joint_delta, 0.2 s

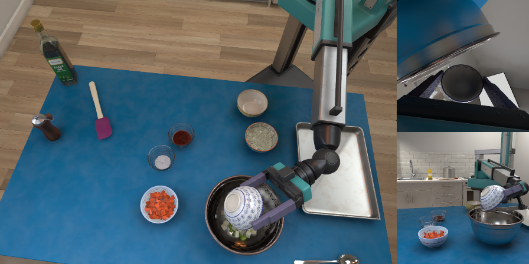R joints -41 81 233 -93 -50 133, 874 448 1059, 99 -16 -5, 16 81 56, 113. Torso joints 665. Camera 1079 508 1826, -29 -36 -89, -79 62 0

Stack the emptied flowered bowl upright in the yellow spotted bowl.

R504516493568522479490
